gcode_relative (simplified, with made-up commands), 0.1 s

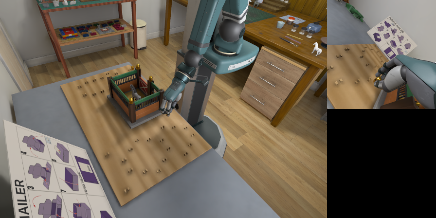R 176 -426 84, 2 -17 -99, 25 -95 17, 9, tips 15 35 124, 24 58 126, 6 59 125. Base. Camera 609 -786 653, -56 43 -70, 56 83 6

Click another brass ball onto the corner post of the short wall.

G91 G1 X-11.3 Y1.8 Z21.6 A0.3 B-0.1 C-1.7 S0.0
